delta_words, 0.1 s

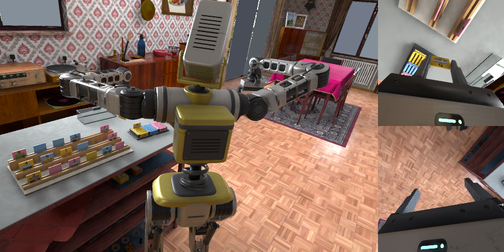R 352 414 1164, 0 100 0, -98 0 -19, 110. L -303 536 1165, -7 100 3, -90 -8 42, 47. Base. Camera 684, 5 44 89, 99 -10 0

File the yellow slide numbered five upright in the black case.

R right 0 L right 11 down 1 away 9 ccw 9 close 5 B500500500
